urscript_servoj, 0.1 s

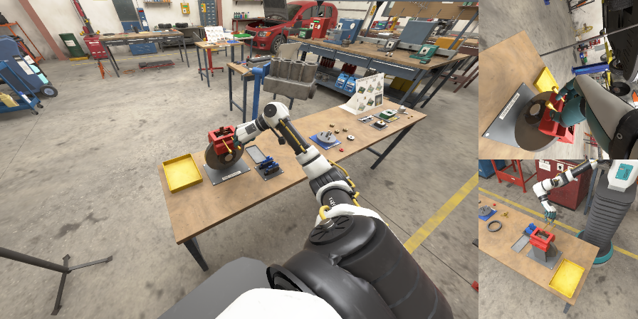R joints 25 50 95 86 -82 -83, 523 -388 275, 50 -1 -86, 11 99 6, 13, tips 15 27 124, 15 67 125, 6 43 74, -10 40 66, -21 39 59. Torso joints 403. Base. Head -35 44. Camera 63 -53 748, 57 -41 -71, -58 -81 0
servoj([0.4378, 0.8748, 1.6581, 1.5004, -1.4232, -1.4441])
rq_move(220)
set_thumb([0.015, 0.027, 0.124])
set_index([0.015, 0.067, 0.125])
set_middle([0.006, 0.043, 0.074])
set_ring([-0.010, 0.040, 0.066])
set_little([-0.021, 0.039, 0.059])
set_torso([0.403])
set_base([0.000, 0.000, 0.0000])
set_head([-0.6182, 0.7740])

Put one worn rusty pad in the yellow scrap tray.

servoj([0.4576, 0.8868, 1.6719, 1.5112, -1.4390, -1.4187])
set_ring([-0.010, 0.040, 0.065])
set_little([-0.022, 0.039, 0.059])
set_base([0.000, 0.000, -0.0001])
